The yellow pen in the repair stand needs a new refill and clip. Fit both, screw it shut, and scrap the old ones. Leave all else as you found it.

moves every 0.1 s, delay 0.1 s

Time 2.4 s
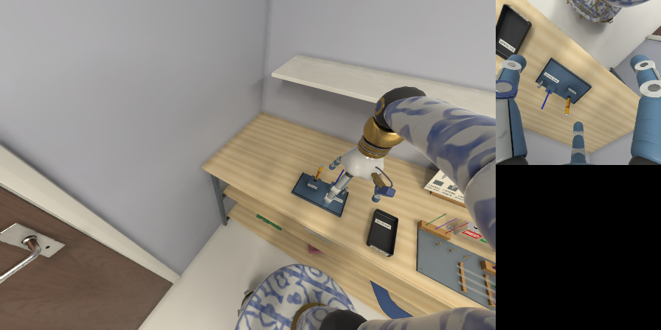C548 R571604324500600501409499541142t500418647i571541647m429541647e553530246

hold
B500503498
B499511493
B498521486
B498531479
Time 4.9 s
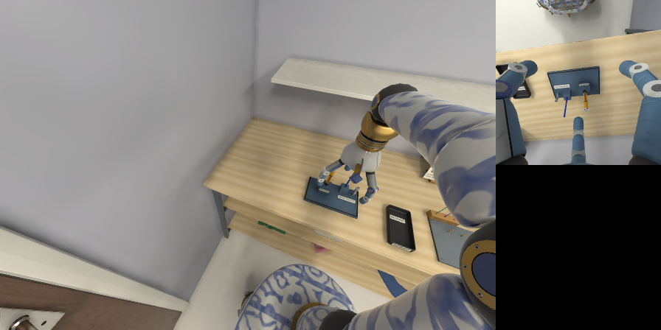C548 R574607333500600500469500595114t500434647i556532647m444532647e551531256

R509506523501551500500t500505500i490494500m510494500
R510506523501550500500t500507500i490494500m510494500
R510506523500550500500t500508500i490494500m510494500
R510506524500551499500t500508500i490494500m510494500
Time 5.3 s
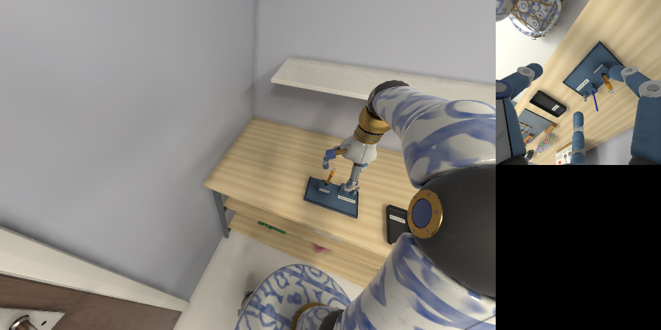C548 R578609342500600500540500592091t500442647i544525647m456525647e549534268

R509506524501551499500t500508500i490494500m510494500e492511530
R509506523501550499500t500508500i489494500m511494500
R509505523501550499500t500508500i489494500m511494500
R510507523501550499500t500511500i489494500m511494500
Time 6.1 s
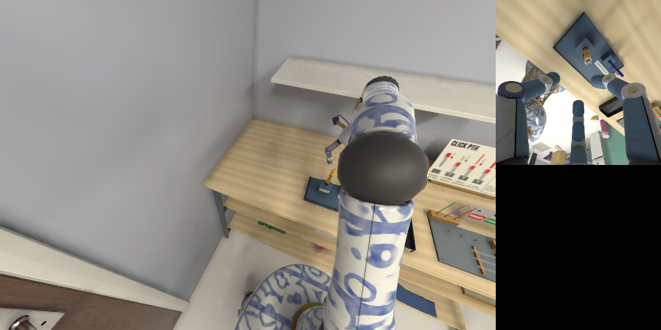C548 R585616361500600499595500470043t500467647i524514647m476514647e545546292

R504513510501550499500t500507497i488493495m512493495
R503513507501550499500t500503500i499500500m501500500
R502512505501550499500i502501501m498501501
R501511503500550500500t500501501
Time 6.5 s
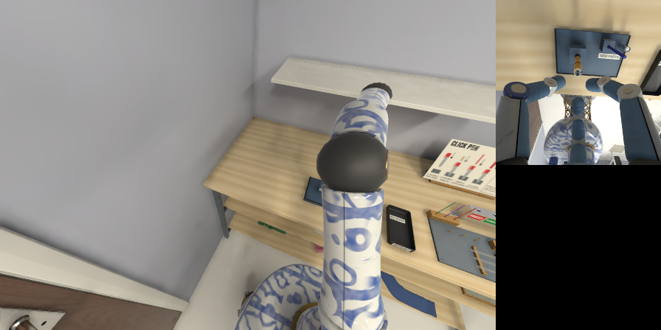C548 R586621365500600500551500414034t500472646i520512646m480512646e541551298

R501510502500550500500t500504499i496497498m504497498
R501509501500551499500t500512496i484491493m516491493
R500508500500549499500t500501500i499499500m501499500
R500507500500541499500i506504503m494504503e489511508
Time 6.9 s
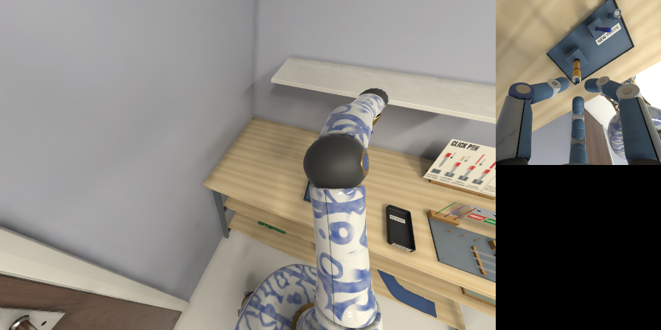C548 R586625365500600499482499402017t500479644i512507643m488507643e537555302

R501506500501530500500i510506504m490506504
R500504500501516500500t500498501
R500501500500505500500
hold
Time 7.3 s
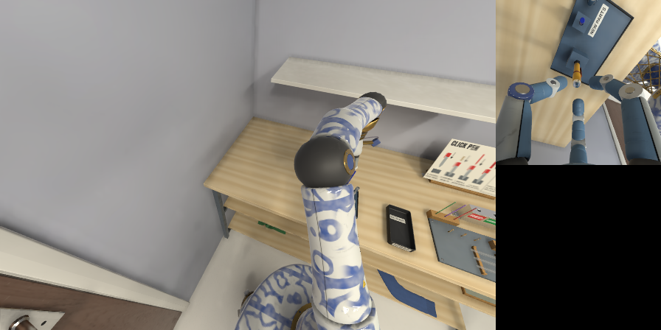C548 R586627365500600500455500411035t500474646i522513647m478513647e535557303

hold
R500506500t500502500i497498500m503499500
R500513501t500504500i496497500m504497500
R500515501t500504500i496497500m504497500
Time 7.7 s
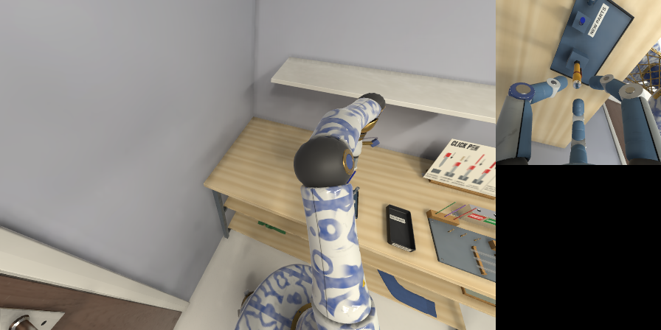C548 R586629366500600500455500411031t500476646i520512647m480512647e535558304

R500513501t500504500i495497500m505497500
R500510501t500504500i495498500m505498500
R500507501t500504500i495498500m505498500
R500504500t500504500i495497500m505497500
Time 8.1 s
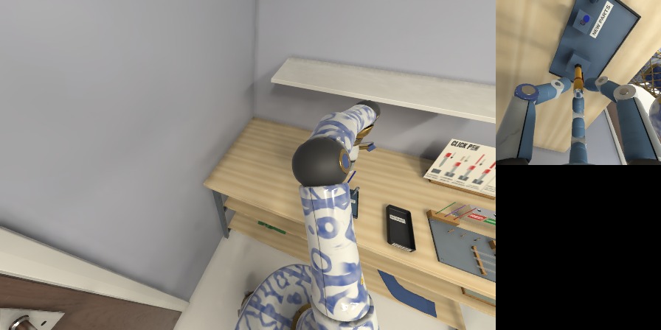C548 R586634366500600500455500410020t500481646i515509647m485509647e535559305

Rt500504501i495497500m505497500
Rt500504501i495497500m505497500
Rt500505500i495497500m505497500
Rt500502499i498499499m502498499
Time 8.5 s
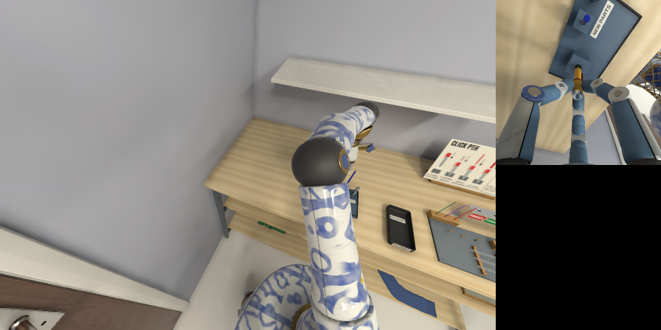C548 R586634366500600500455500410011t500485648i511506648m489507648e534559305

Rt500507496i491495494m509495494
R500500500500496500500t500513493i484491489m516491489
R500500500500492500500t500516491i481489486m519489486
R500499500500486500500i482489488m518489488
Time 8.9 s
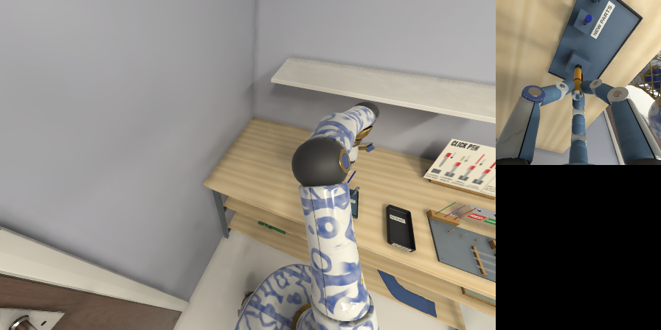C548 R586634366500600500460500408008t500486646i509506646m491506646e535559305

R500499500500480500500t500515492
R500499500500471500500
R500499500500462500500i484487489
R500500500500452501500
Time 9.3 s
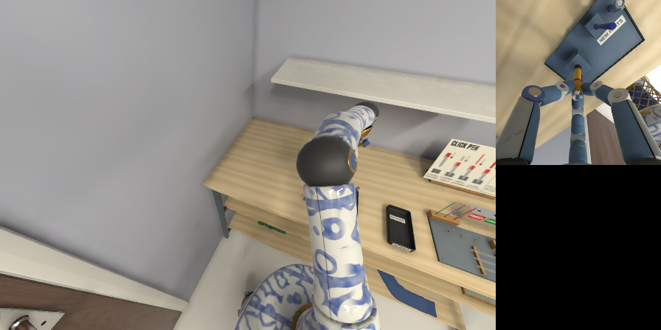C548 R586634366500600500499500400008t500486646i507508646m489504647e537557304

R499500500500446501500i487485489m521492487e510493495
R500499500500443500500
R499499500500442500500
R500500500500441501500
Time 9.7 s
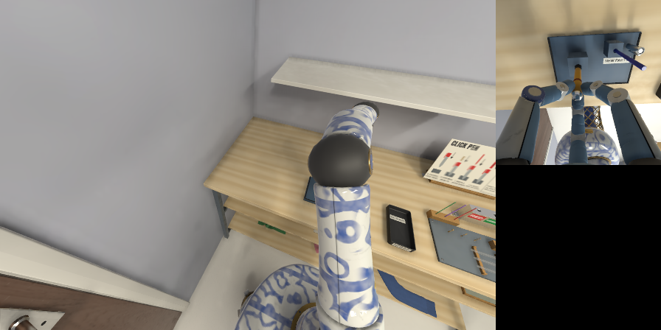C548 R586634366500600500571500430008t500486646i508507646m491506646e542553301

R500500500500441501500
R500500500500441500500i485486488m518490488
R500499500500442500500
R499499500499441501500
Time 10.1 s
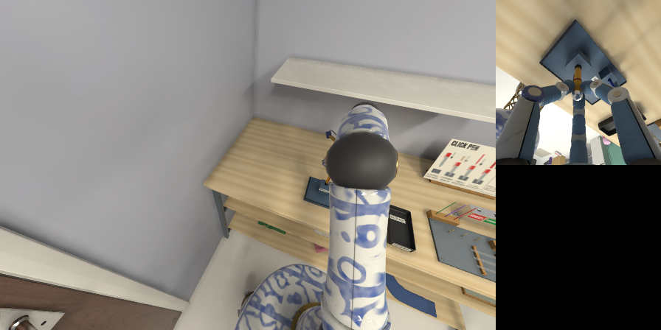C548 R586634366500600500600499507008t500486646i509506646m491506646e547550298

R500500500499442501500e509497497
R500500500500442501500
R500500500500442501500
R500499500500441501500
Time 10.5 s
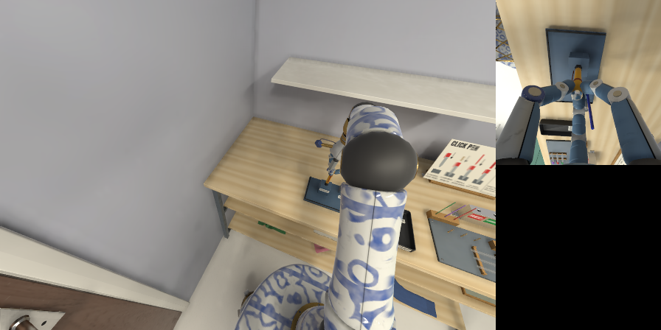C548 R586634366500600500561500579008t500486646i509506646m492506646e552549296

R500499500500442500500i484486488m516489489
R499500499500442500500
R499500500500442501500
R500500500500442501500
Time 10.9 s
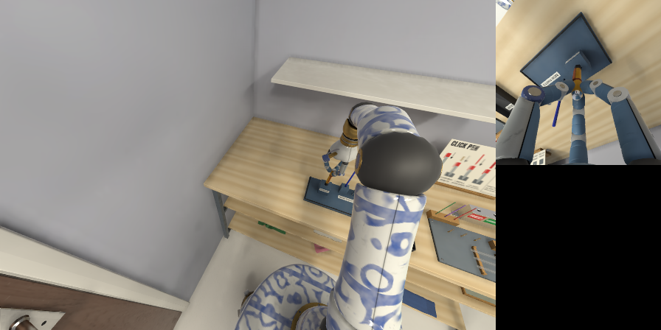C548 R586634366500600500482500598008t500486646i509506646m491506646e557548294

R500500500500442501500
R500499500500442500500e507500498
R500499500500442500500
R499500500500442500500
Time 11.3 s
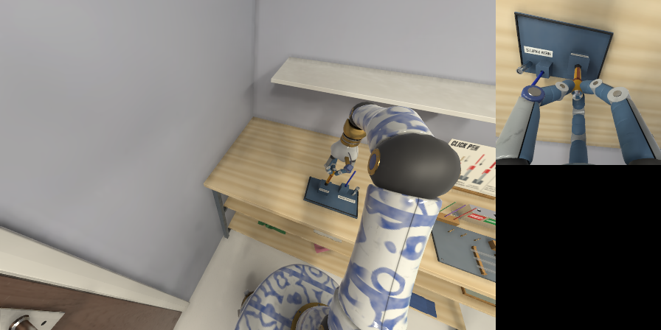C548 R586634366500600500415500552008t500486646i509505646m491506646e561547293

R500500499500441501500
R500500500500442501500
R500499500500442500500
R500499500500442500500
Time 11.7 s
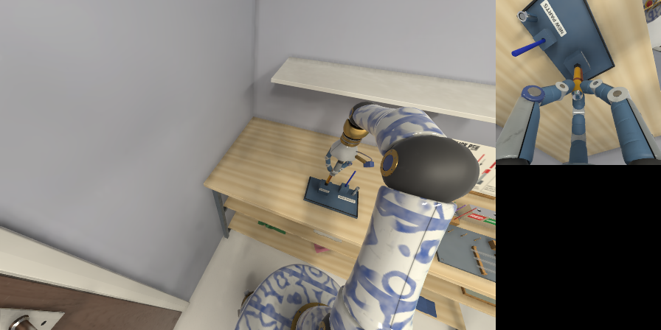C548 R586634366500600500404500471008t500486646i509506646m491506646e565547291

R500500500500442501500
R500500500500441501500
R500500500500444501500
R500501500500455500500e526504494
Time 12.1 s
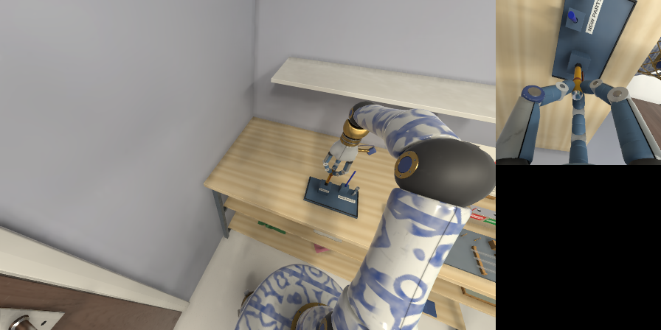C548 R586634366500600499457499410008t500486646i509505646m491506646e570548290

R499501500500466500500e545511490
R500500500500472501500e558521489
R499500501500474501500e562532492
R500498501501480501500e551532494
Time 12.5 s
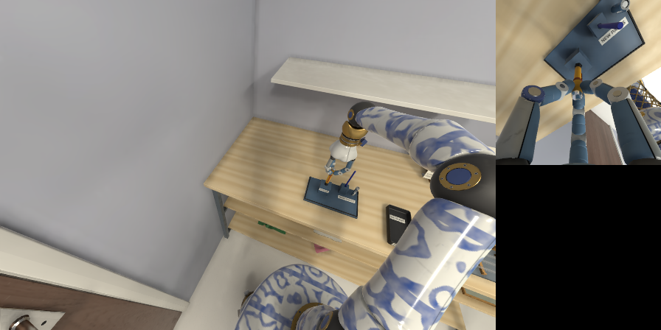C548 R586634366501600499500499400008t500486646i510506646m492506646e591556287

hold
hold
Ri485485488m515488489
hold
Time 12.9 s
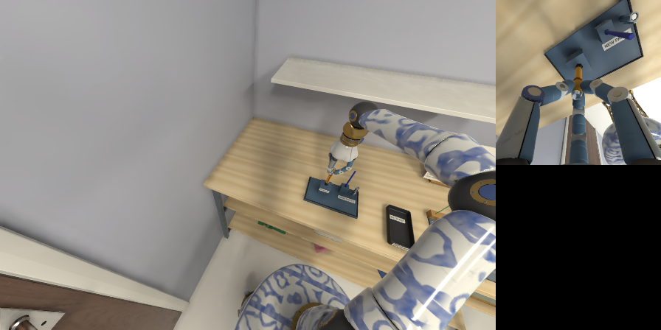C548 R586634366500600500508499400008t500486646i510505646m491505646e597560286

R500500500500500500500
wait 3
R500499500500502500500t500510495i490491493m509493494
R499499501500505500500t500502499i498498499m502499499
R499499501500511500500t500499500i501500500m499500500
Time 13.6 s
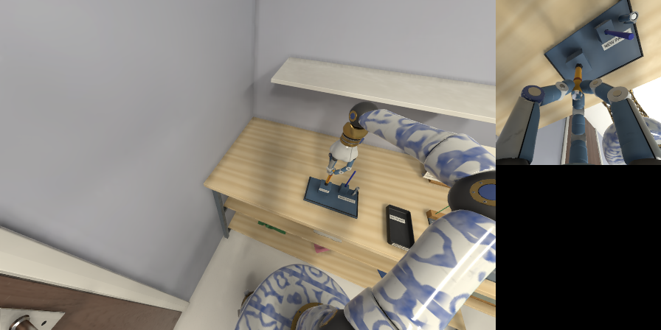C548 R586634366500600499506499400008t500485647i510505646m491505646e597560286

R500499501500519500500t500498500i501500500m499500500
R500499500500535500500t500498500i501500500m498500500
R500500500500551500500t500498499i501501499m498500499
R500500500500560500500t500497500i503502499m496501499
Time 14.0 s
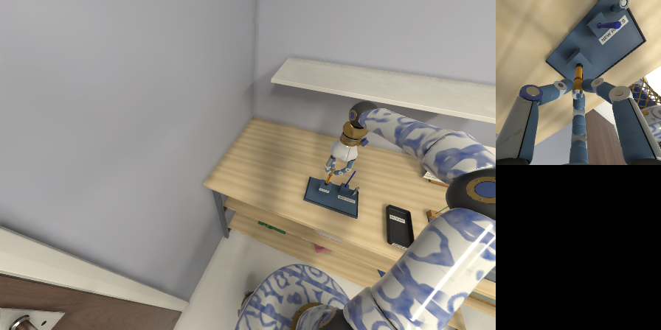C548 R586634366500600500468500405014t500483647i513506647m489507647e594557286

R500500500500561500500t500498500
R500499500500561500500m498501500
R500500500500562499500i502502500m498502500e488493501
R500500499499562499500m498501500
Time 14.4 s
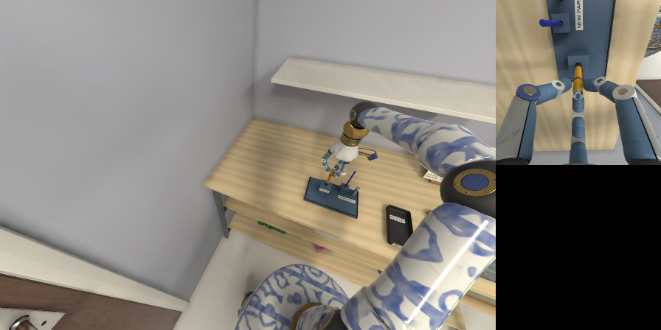C548 R586634366500600500407500464019t500481646i515508646m486508646e588553287

R500500499499561500500m498501501
R500500500500561500500
R500500500500561500500
R500500500500562500500
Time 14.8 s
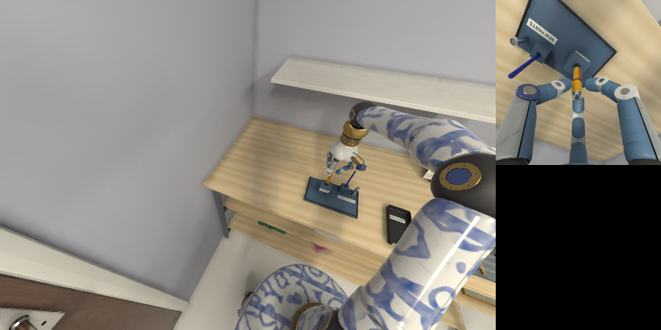C548 R586634366500600500413500549022t500481646i516509646m484509647e582551288

R500499500500562499500
R500499500499562499500
R500500500500561500500
R501500500500561500500
